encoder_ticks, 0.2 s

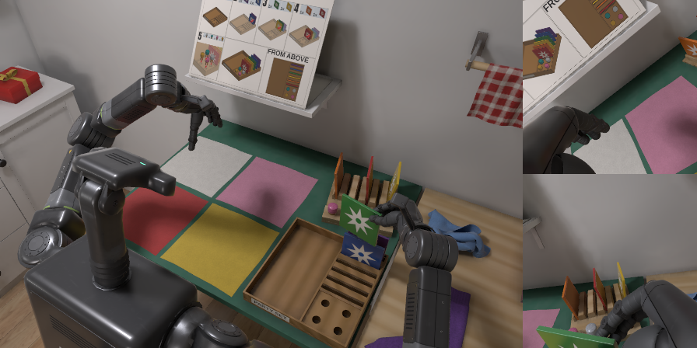R joints 56 84 -18 103 106 -58 45, 522 -361 242, 19 74 -65, 97 -22 4, 2, tips 15 37 125, 23 55 125, 7 53 125, -10 43 56, -22 42 51. L joints 117 29 -57 99 73 -113 61, 514 116 313, 0 0 -100, -100 0 0, 96, tips 15 12 123, 21 -106 124, 4 -106 125, -13 -107 122, -28 -104 102. Torso joints 152. Base. Camera -153 -475 956, 63 40 -67, 51 -86 -3
2683,3000,1842,3223,3258,1393,2565,2,15,37,125,23,55,125,7,53,125,-10,43,56,-22,42,51,3380,2378,1396,3170,2876,760,2737,96,15,12,123,21,-106,124,4,-106,125,-13,-107,122,-28,-104,102,152,0,0,2048

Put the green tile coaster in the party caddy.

2627,3032,1864,3176,3398,1390,2404,0,16,52,119,22,49,123,6,45,121,-11,42,56,-22,42,51,3380,2378,1396,3170,2876,760,2736,96,15,12,123,21,-106,124,4,-106,125,-13,-107,122,-28,-104,102,152,0,0,2048
